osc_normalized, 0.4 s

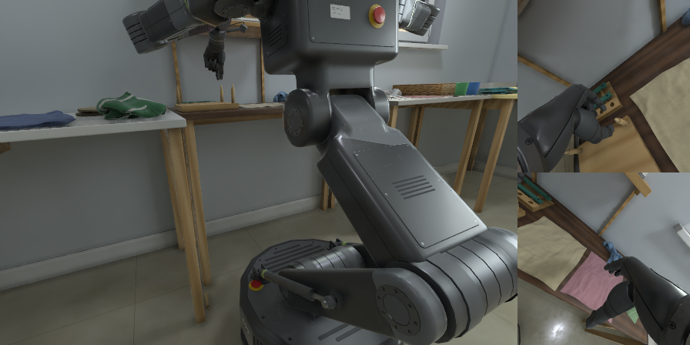R 400 -262 983, 0 0 -100, 100 0 0, 96, tips 15 -12 123, 21 106 124, 4 106 125, -13 107 122, -28 104 102. L 575 111 910, 1 0 -100, -100 1 -1, 18, tips 15 -24 124, 15 -70 126, 7 -44 74, -10 -40 66, -22 -39 60. Base. Camera -506 430 848, 86 -39 -32, -42 -91 -3

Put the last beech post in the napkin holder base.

[0.000, 0.000, 0.000, 0.000, 0.000, 0.000, -1.00, 0.000, 0.000, 0.000, 0.000, 0.000, 0.000, 0.000, 0.000, 0.000, 0.000, 0.000, 0.000, 0.000, 0.000, 0.000, -0.001, 0.001, 0.009, 0.000, 0.000, 0.000, 0.63, 0.000, 0.000, 0.000, 0.000, 0.000, 0.000, 0.000, 0.000, 0.000, 0.000, 0.000, 0.000, 0.000, 0.000, 0.000, 0.000, 0.000, 0.000]
